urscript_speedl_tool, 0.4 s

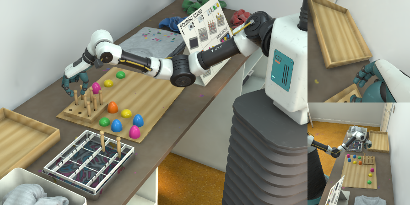R -283 870 1370, -2 100 5, -99 -1 -15, 24, tips 15 27 124, 24 67 125, 6 67 125, -10 40 66, -21 39 59. Base. Camera 1025, 0 56 83, 100 0 0

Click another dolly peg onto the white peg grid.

speedl(in_tool([-0.190, 0.023, 0.071, 0.03, 0.09, -0.16]), a=5)
rq_move(190)
set_thumb([0.000, 0.000, 0.000])
set_index([0.000, 0.000, 0.000])
set_middle([0.000, 0.000, 0.000])
set_ring([0.000, 0.000, 0.000])
set_little([0.000, 0.000, 0.000])
set_base([0.000, 0.000, 0.000])
